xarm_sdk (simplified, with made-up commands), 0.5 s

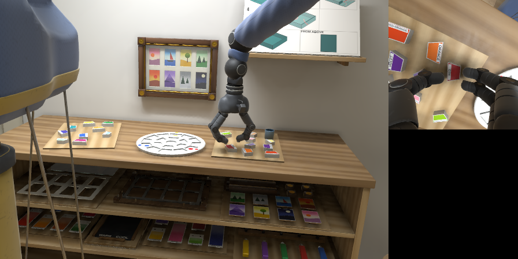R 601 -547 840, 0 0 -100, -36 93 0, 35, tips 0 -30 159, 15 28 160, -15 28 160. Base. Camera -689 -570 1263, 95 12 -29, 13 -99 3
arm.set_servo_cartesian([600.6, -547.0, 840.0, -179.9, 0.3, -158.9])
arm.set_gripper_position(195)
arm.move_thumb(0.0, -29.7, 158.7)
arm.move_index(15.2, 27.8, 160.1)
arm.move_middle(-15.2, 27.8, 160.1)
base.move(0.0, 0.0, 0.0)

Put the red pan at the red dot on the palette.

arm.set_servo_cartesian([599.8, -546.3, 833.6, -179.8, 0.7, -158.9])
arm.set_gripper_position(197)
arm.move_thumb(0.0, -30.2, 158.2)
arm.move_index(15.2, 27.5, 160.2)
arm.move_middle(-15.2, 27.5, 160.2)
